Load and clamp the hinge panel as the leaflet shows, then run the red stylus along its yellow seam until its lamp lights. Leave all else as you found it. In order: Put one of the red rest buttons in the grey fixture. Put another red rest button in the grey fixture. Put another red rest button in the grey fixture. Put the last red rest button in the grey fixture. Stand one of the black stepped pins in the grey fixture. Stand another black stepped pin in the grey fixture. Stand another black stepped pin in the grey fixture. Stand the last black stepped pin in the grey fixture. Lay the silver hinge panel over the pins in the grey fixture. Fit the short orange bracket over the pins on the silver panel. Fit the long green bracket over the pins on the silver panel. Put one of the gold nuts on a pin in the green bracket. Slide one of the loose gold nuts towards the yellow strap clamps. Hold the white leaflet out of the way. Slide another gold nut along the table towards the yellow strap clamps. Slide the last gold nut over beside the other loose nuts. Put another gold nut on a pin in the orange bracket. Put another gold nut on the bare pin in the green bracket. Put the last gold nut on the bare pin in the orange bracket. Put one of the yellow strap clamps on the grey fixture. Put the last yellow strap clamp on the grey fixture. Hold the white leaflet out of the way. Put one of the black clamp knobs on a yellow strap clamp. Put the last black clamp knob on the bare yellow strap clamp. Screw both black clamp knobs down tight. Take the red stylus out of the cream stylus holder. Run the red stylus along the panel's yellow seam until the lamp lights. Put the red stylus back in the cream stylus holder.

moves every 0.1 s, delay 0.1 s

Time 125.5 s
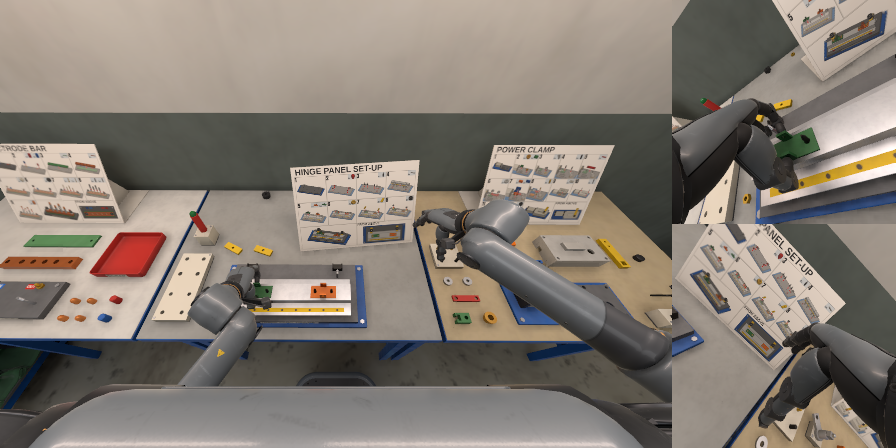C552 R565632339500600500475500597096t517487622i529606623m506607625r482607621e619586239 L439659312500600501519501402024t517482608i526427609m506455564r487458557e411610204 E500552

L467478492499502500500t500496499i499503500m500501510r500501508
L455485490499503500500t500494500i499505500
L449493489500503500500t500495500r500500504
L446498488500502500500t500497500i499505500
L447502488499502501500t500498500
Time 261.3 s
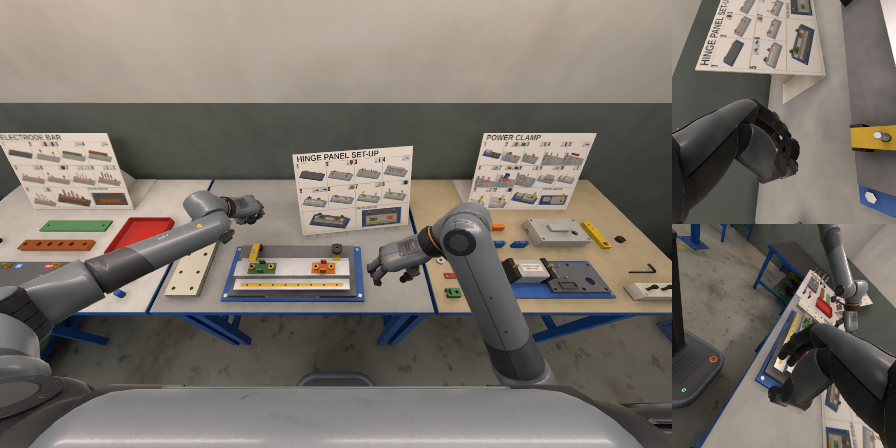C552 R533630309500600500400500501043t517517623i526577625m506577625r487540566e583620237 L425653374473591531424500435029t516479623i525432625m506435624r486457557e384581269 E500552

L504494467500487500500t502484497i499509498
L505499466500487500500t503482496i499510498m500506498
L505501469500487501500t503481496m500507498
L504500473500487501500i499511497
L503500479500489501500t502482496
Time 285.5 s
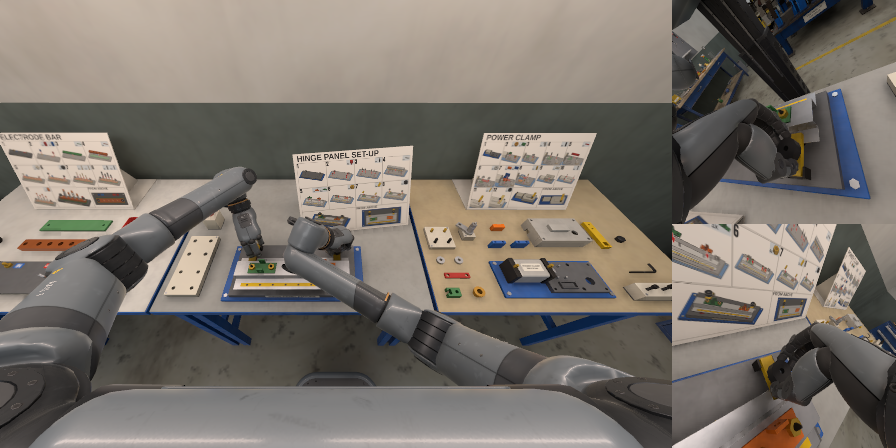C552 R500659348500600501579499561030t516523623i526571625m506568624r486543557e547617271 L431660349501600499455501589030t517479623i526431624m506434624r486457556e405584292 E500552

R500496500500492500500t500498500i500502500m500502500 L500496500500492500500t500502500i500498500m500497500
R500493500500480500500t500496500i500504500m500504500 L500493500500480500500t500504500i500496500m500496500
R501494500500467500500t500494500i501506500m500508500r500498504e539502498 L500494499500466500500t500505500i501494500m500492500r500502505e478498482
R501497500500456500500i500504500r500497506e551498499 L499497499500455500500t500503500m500493500r500501505
R502499500500449500500t500497500i500501500m500504500r500498507 L499499500500450500500t500501500r500501505
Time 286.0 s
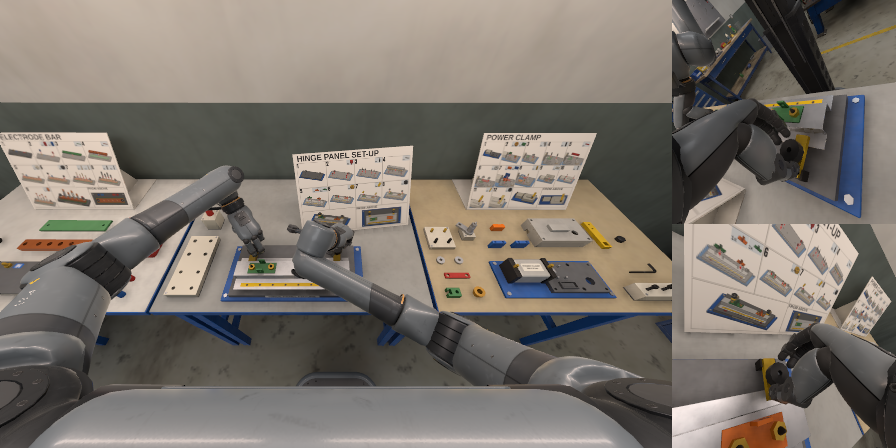C552 R500657349500600501553499585041t517518623i526577625m506575625r487542559e555617271 L431658349500600499426501567041t516483623i526425625m506427624r487458558e400584288 E500552

R501500500500448501500r500499506 L500500500501448500500m500497501r500501506
R501500500499448501500r500500504e551482505 L500500500501448500500
R501500500499448500500 L499500500501448499500r500501504
R501499501500449501500r500500501 L498500501501449499500r500500502
R500499501500451501500r500500501e534464524 L498501500501451500500
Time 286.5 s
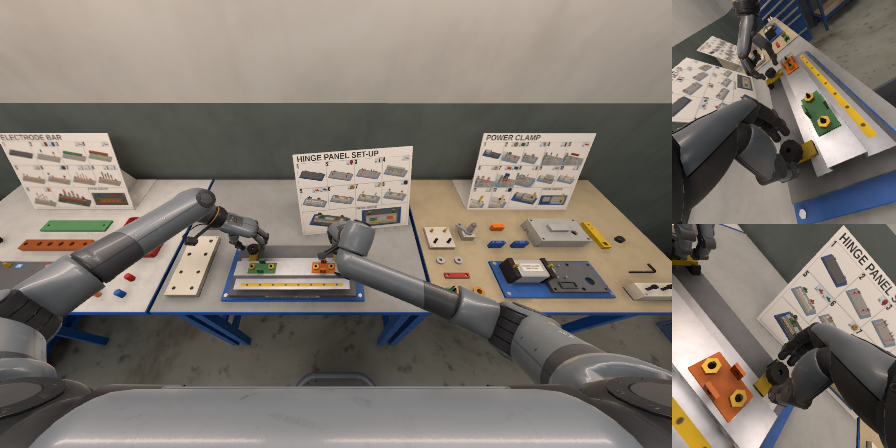C552 R500657348501600500461500592044t516516623i526577625m506577625r487540566e582610273 L430658349499600499402499479044t516484623i526423625m506423625r487460566e384583269 E500552

R500499502500453501500 L501501499501453500500e491507464
R501500502499455501500 L502500499501454499500e504528461
R501499502499455501500e504458534 L501499500501454499500
R501498503499455500500 L499500500501454500500e521541469
R500499502499455500500 L500501500501455501500
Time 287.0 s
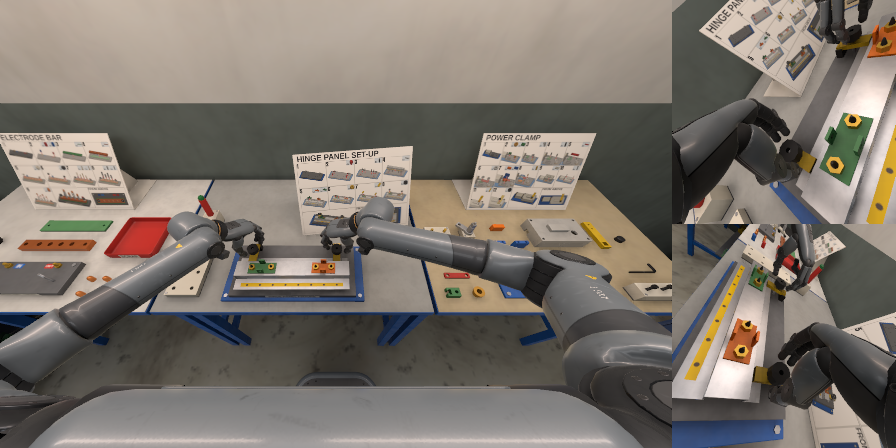C552 R500658349501600501405500530044t516516623i526577625m506577625r487540567e593590288 L430657349500600498453499412044t516484623i526423625m506423625r487459566e382590250 E500552

R499499502499453501500 L500501500501452501500
R498498501499450501500 L500500500501449501500
R498497500498448500500 L500500500501448501500
R498498500499447500500 L500501500500448502500
R498501500499447500500 L500503499500447502500e548524521
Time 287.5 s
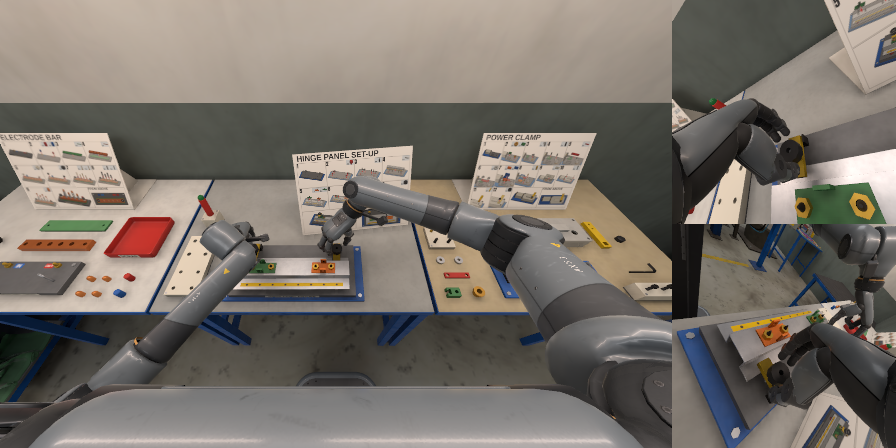C552 R500657349500600501417501444044t516516623i526577625m506577625r487540567e577583302 L429657349501600499541499409044t516484623i526423625m506423625r487459566e402613243 E500552

R498504500499449499500t500502500i500497500m500498500 L501504499500449501500t500498500i500502500m500503500
R498504500499457499500t500505500i499494500m500495500 L501505499500457501500t500495500i500505500m500506500
R499503499500467499500 L501505499499467501500
R500502499500480499500t500504500i499494500m500495500 L502503499499481501500t500495500i500505500m500506500
R500500499t500504500i499494500m500495500 L502500499499493501500t500501500i500505500m500506500
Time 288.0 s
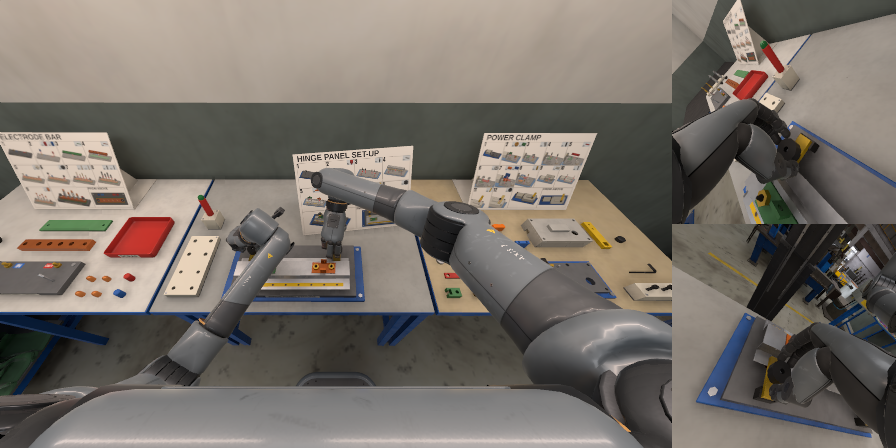C552 R500659349499600501480500402035t516520623i526572625m506573625r487540567e550580307 L430660348501600499593499463036t516480624i526428625m506428625r487459566e425621253 E500552

Rt500504500i500499500m500495500 Li500505500m500506500
Rt500499500m500495500 Li500500499m500506500
Rm500495500 Lt501498500i500501500m500502499
R500500500500501500500t501504499i500495499m500499499 L501500500500501500500t501490499i500504499m500504498r500500499
R501500500500511500500t501512498i499491498m500496498r500500498 L501500500500510500500t501483497i499508499m500507497r500500497
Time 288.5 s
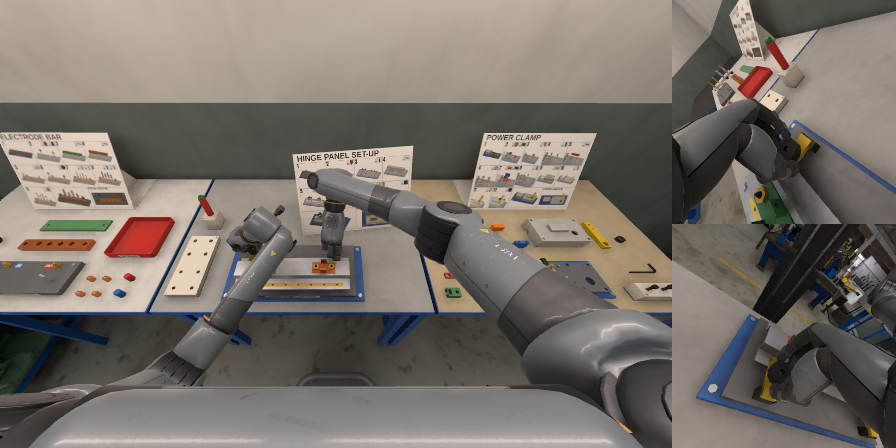C552 R500659349500600500483500402032t516521624i526571625m506567625r487540567e547580307 L430660348500600498594499465032t517480624i526430624m506434625r487459566e427621255 E500552

R501500501500523500500t501515497i499490498m500495497r500500497 L501500500500523500500t501487497m500506497
R501500501500536500500m500494498e542504498 L500500501500536500500t501487498i499508499m500507498r500500497e464492478
R501500500500546500500t502515497i499490498m500493498r500500497 L500500501500546500500t501488498r500500497
R502500500500551500500t503516496i499489497r500500497 L500500501500551499500t501487497i499508498
R502500500500552501500t503518496i499489497m500493497 L501500500500552499500t501484496m500508497r500500497e452474482
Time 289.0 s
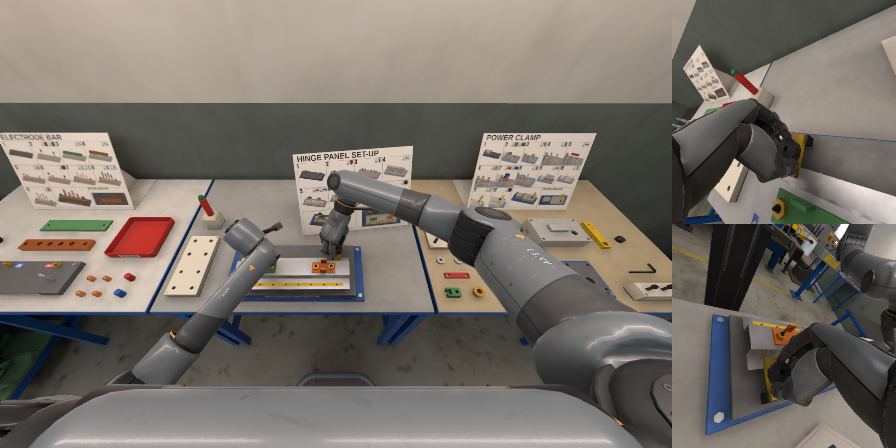C552 R500659349501600501431501428028t515523623i526569625m506567624r487540563e563582306 L429660349499600498559499419028t517478624i525432625m506435625r487459562e413618247 E500552

R502501500500553501500r500500497 L501500500501552499500t502482496i499509498r500500497
R503501500500553500500e547501478 L501501500500552499500m500509497
R503501499500550501500e537508475 L501500500500549499500r500499498
R502501499500547501500r500501497e527519471 L502501500500547499500i499510497r500499498
R502501499501545501500 L502501500500545499500
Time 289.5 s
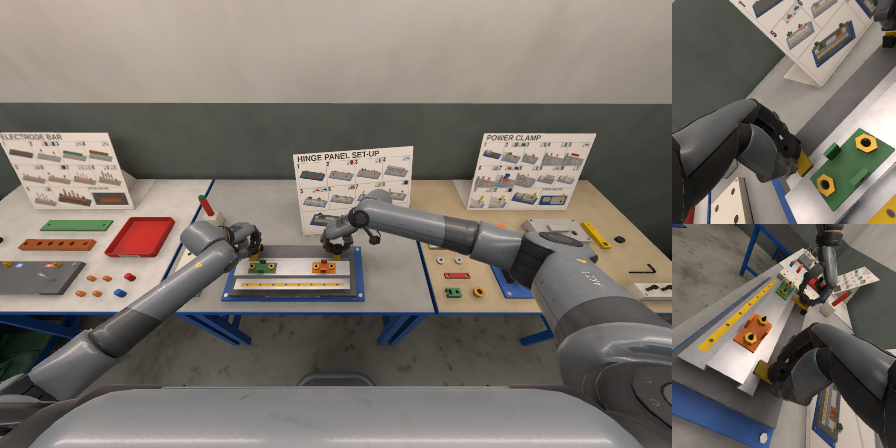C552 R500659349501600500401501513027t516524623i526570625m506567624r487540560e588586295 L430660349499600500469500405028t517477623i525432625m506435625r487459558e389601245 E500552

R501501498501544501500 L501501499499543499500e482461532
R501501498501545501500 L500501499499543500500t502482496r500499499
R501501498501546500500t504516496i499488497m500492498r500502499 L501501499499545500500
R500501498501547500500 L501501499499547499500
R500501498500550500500 L501500499499550499500
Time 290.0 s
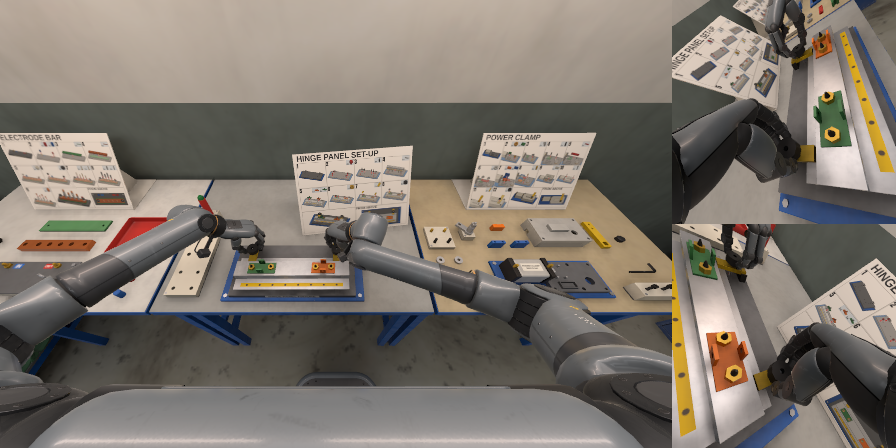C552 R500659349500600500442500582027t516525623i526570625m506567624r486542557e589602278 L430660349499600500409499458028t517478623i525432624m506435625r486458556e381583260 E500552

R500501498500552500500 L501500499499551499500
R499501498500552499500 L501501499499552499500
R499501498500553499500e449516496 L501501499499553500500
R499501498500553499500e449507504 L501501499499553501500
R499501499501551499500 L501501499499551501500
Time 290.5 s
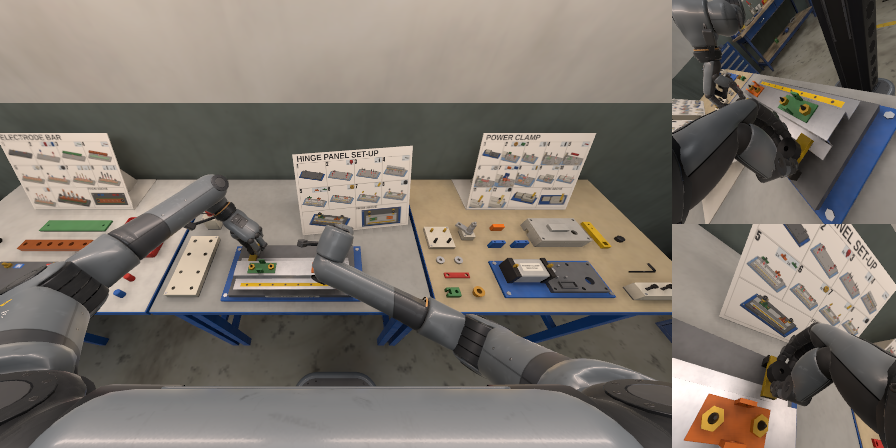C552 R500659349499600500533500594027t517524623i526570625m506566624r486543556e567617269 L431660349501600500413501550027t517478623i525432624m506435625r486457556e393585281 E500552

R498500499500543499500 L500500499499542500500
R498500498500532499500t503518495m500495498 L500500499500532501500
R498500499500518499500 L500501500500518501500
R499500499 Lt501488498i499507499m500505498
L500500500t501487497
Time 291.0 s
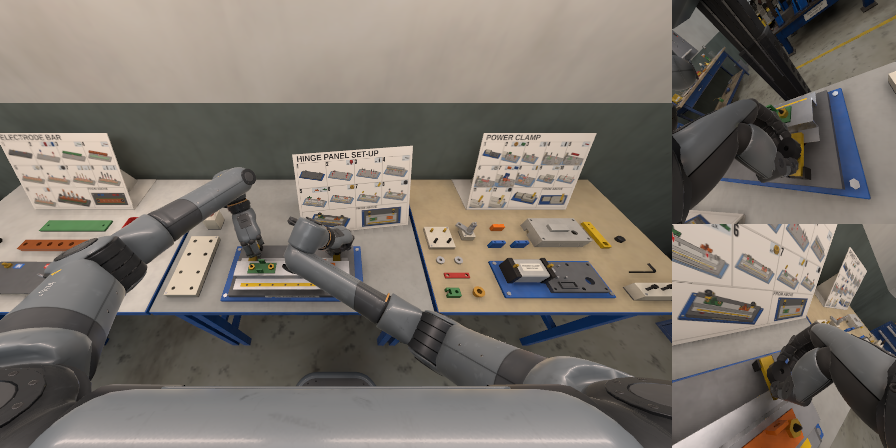C552 R500659349500600501579500561027t517524623i526569625m506566624r486543556e547617271 L431660349502600500455501589027t517478623i525432624m506435625r486457556e404584292 E500552

Lt501485496i499509498m500507497
Rt502513497i499491498m500495498 Lt501487497i499507498m500505498
Rt501504499i500497499m500498499 Lt500496499i500502499m500502499
R499500500t500499500i500501500m500501500 Lt500501500i500499500m500499500
R499499500t500499500i500501500m500501500 Lt500501500i500499500m500499500
R499498500500498500500t500498500i500502500m500502500 L499499500500499500500t500502500i500498500m500498500
R500496500500488500500t500498500i500502500m500502500 L499496500500489500500t500502500i500498500m500497500
R500493500500476500500t500494500i500505500m500507500r500499502e529502500 L500493500500476500500t500505500i501494500m500492500r500501502
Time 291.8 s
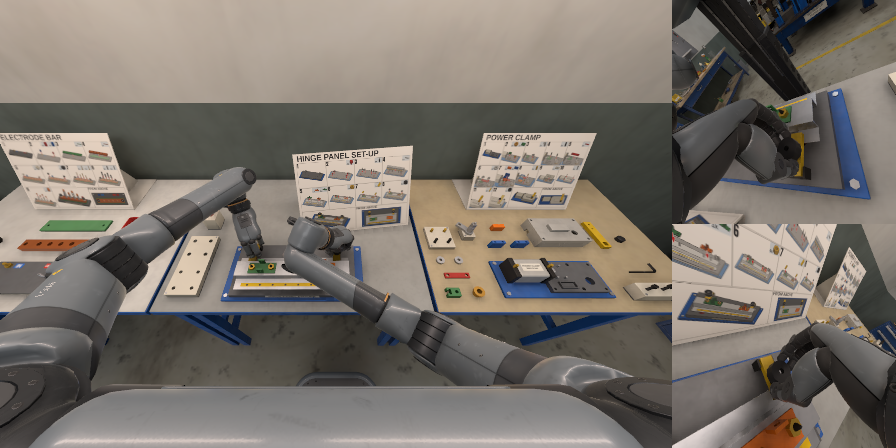C552 R500659348500600501579499562031t517522623i526572625m506568624r486543556e546617271 L431660349501600499454501589032t517480623i526430625m506433625r486457556e404584292 E500552

R501494500500463500500t500495500m500509500r500499505e543501499 L500494500500463500500t500505500i501494500m500489500r500501505
R501497500500454500500m500507500r500499505e552498498 L500497500500453500500t500502500m500492500r500501505
R502500500500449501500m500503500r500499505 L500500500500449500500r500501505
R501501500500448501500r500499505 L500500500500448500500r500501505e469498460
R501500500500448500500r500499504 L499500500501448499500m500501500r500501505
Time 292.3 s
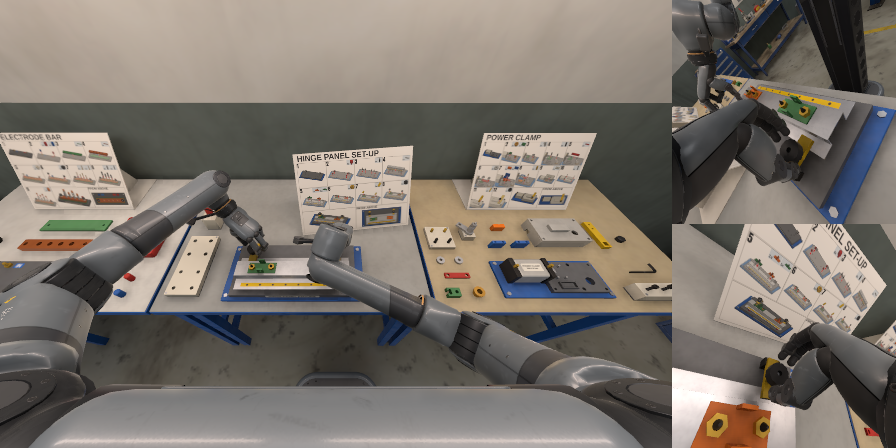C552 R500657349500600501520499598044t517517623i526577625m506578624r487542561e568616271 L431658349500600499408500539045t517484623i526423625m506422625r487459562e393586280 E500552

R501499501500449500500r500499503e545472514 L499500500501448499500
R501500501499450501500r500499502 L499500500501449500500
R501500502499450501500 L500500500501450500500e485497463
R501499502499453501500 L501500499501453499500e494510464
R501499503499456501500 L501500500501455499500
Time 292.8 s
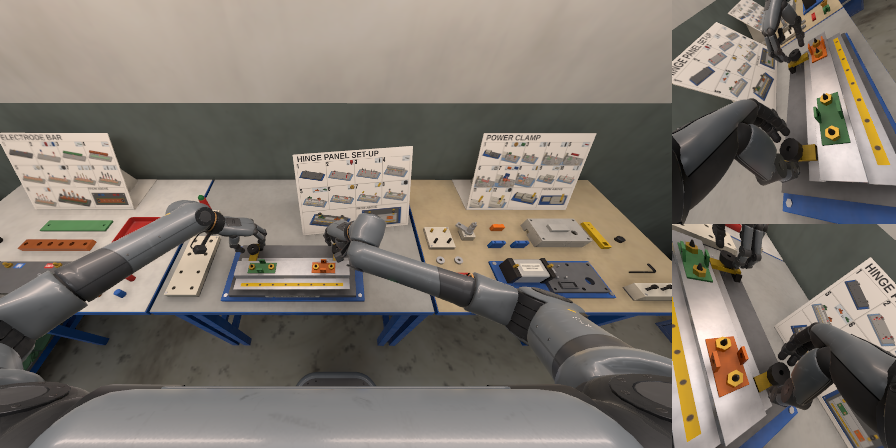C552 R500658348501600501433500574044t517517623i526577625m506577624r487540566e590601279 L430658349499600499415498448044t517484623i526423625m506423625r487460566e380583260 E500552

R501499502499456501500 L501500500501456500500e511531469
R501499502499456501500e490471530 L501500500501456500500
R500499502499455500500 L500500500501454501500
R498499501499452500500 L500500500501451501500
R498498501499449501500 L500500500501448501500
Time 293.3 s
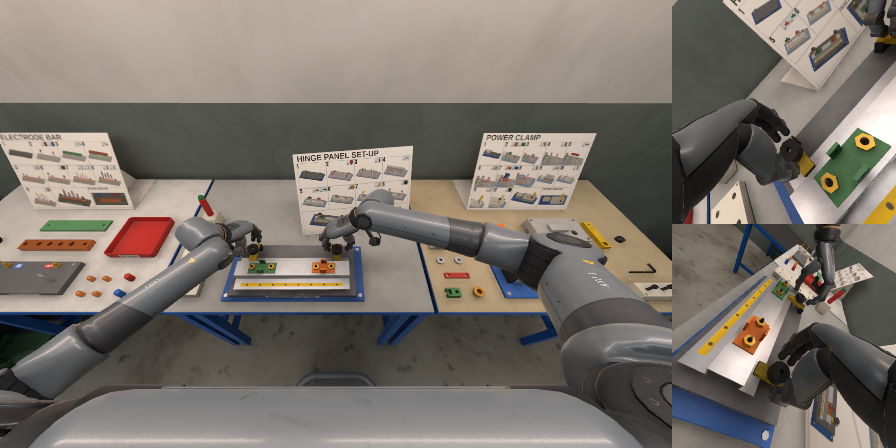C552 R501658349501600501400501501044t517517623i526577625m506577624r487540567e589584295 L430658349500600498481498402044t517484623i526423625m506423625r487460566e388599245 E500552

R498498501499448501500 L500501499501448501500
R498499501499447500500 L500501499500448501500e548530514
R498501500499447499500 L501503500500448501500
R498503499499451499500t500504500i500495499m500496500 L501505500499450502500t500496500i500504500m500504500
R498504499499460499500t500505500i499494499m500495500 L502506499499459502500t500495500i500505500m500506500e538511525
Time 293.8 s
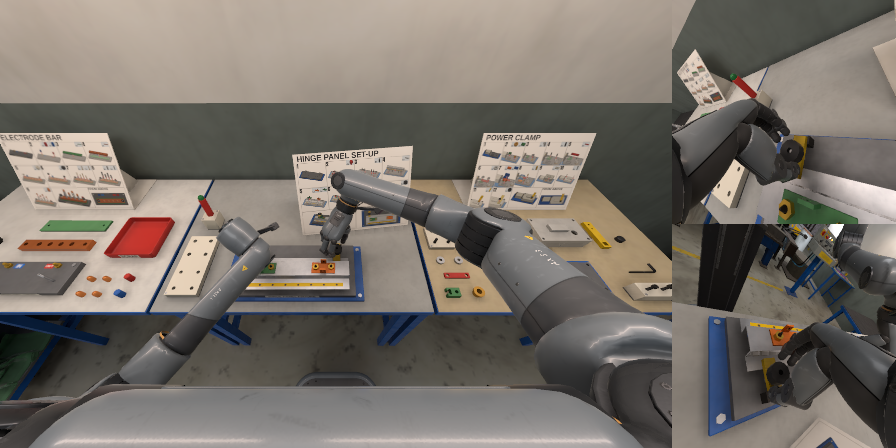C552 R500658349499600501442501419044t517517623i526577625m506577624r487540567e563582306 L429658349501600499570499428044t517484623i526423625m506423625r487460566e412618247 E500552

R500504499500471499500i500495500m500495500 L502504499499471501500i500505500
R500502499500484499500t500503500i500496500m500495500 L502502499500485501500t500496500i500505500m500506500
R500500499t500503500i500501500m500495500 Lt500501500i500505500m500506500
Rm500495500 Li500505500m500506500
Rt500498500i500502500m500495500 Li500501500m500503500
